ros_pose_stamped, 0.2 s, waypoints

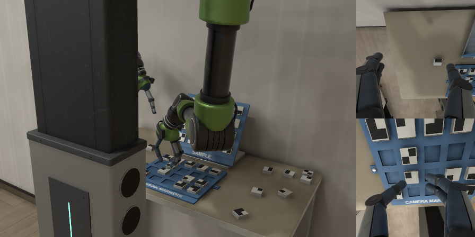R 377 107 62, 0 0 -100, 0 -100 0, 39, tips 0 -28 145, 12 28 146, -12 28 146. L 613 401 158, -1 0 -100, -13 -99 0, 126, tips 0 75 145, 12 -74 147, -12 -74 147. Base. Camera -629 -540 632, 81 49 -32, 52 -85 3
right_pose: {position: {x: 0.3774, y: 0.1066, z: 0.0615}, orientation: {x: -1.000, y: 0.001, z: -0.001, w: 0.001}}
right_gripper: {position: 0.0386}
right_thumb: {thumb_x: 0.0000, thumb_y: -0.0279, thumb_z: 0.1452}
right_index: {index_x: 0.0115, index_y: 0.0278, index_z: 0.1463}
right_middle: {middle_x: -0.0115, middle_y: 0.0277, middle_z: 0.1464}
left_pose: {position: {x: 0.6134, y: 0.4006, z: 0.1578}, orientation: {x: 0.998, y: -0.064, z: -0.004, w: 0.002}}
left_gripper: {position: 0.1261}
left_thumb: {thumb_x: 0.0000, thumb_y: 0.0752, thumb_z: 0.1454}
left_index: {index_x: 0.0115, index_y: -0.0741, index_z: 0.1465}
left_middle: {middle_x: -0.0115, middle_y: -0.0741, middle_z: 0.1465}
base: {forward: 0.0000, left: 0.0000, turn_left: 0.000}

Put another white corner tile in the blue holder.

right_pose: {position: {x: 0.3926, y: 0.0472, z: 0.0690}, orientation: {x: -1.000, y: 0.016, z: 0.000, w: 0.000}}
right_gripper: {position: 0.0429}
right_thumb: {thumb_x: 0.0000, thumb_y: -0.0306, thumb_z: 0.1452}
right_index: {index_x: 0.0115, index_y: 0.0299, index_z: 0.1463}
right_middle: {middle_x: -0.0115, middle_y: 0.0297, middle_z: 0.1464}
left_pose: {position: {x: 0.6134, y: 0.4004, z: 0.1578}, orientation: {x: 0.998, y: -0.064, z: -0.004, w: 0.002}}
base: {forward: -0.0002, left: 0.0000, turn_left: 0.000}
